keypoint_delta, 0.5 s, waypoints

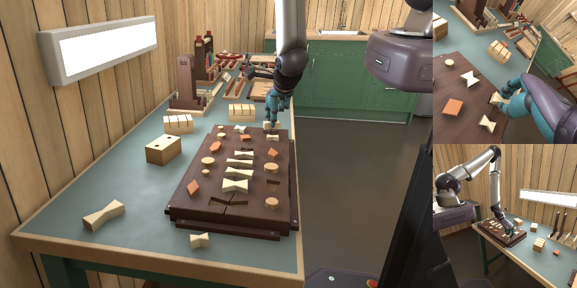R 171 354 894, 0 100 0, 0 0 100, 9, tips 15 35 124, 24 58 125, 6 60 125, -10 43 56, -22 42 51. Base. Camera 429, 0 43 90, 100 1 0

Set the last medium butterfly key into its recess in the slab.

R500516500500500510501500492t501511497i499494498m500495498r500500500l500500500 B500500500
